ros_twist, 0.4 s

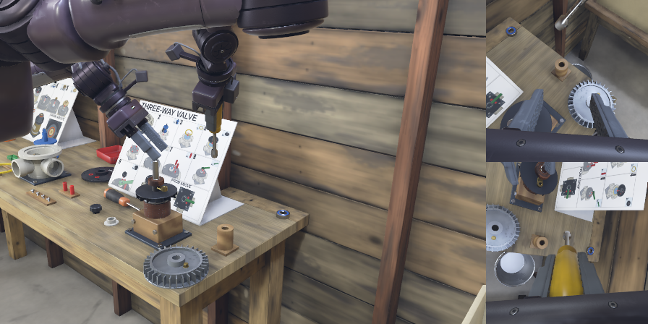R 462 -237 1144, 47 29 -84, 86 8 51, 26. L 446 -97 1058, 28 -59 -75, -91 -43 -1, 58. Base. Camera -319 -720 1373, 83 44 -33, 48 -88 3

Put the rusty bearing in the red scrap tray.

right_twist: {linear: {x: 0.000, y: 0.001, z: 0.000}, angular: {x: 0.00, y: 0.00, z: 0.00}}
right_gripper: {position: 0.000}
left_twist: {linear: {x: 0.101, y: 0.161, z: -0.062}, angular: {x: -0.01, y: 0.00, z: -0.02}}
left_gripper: {position: 0.058}
cmd_vel: {linear: {x: 0.000, y: 0.000}, angular: {z: 0.000}}
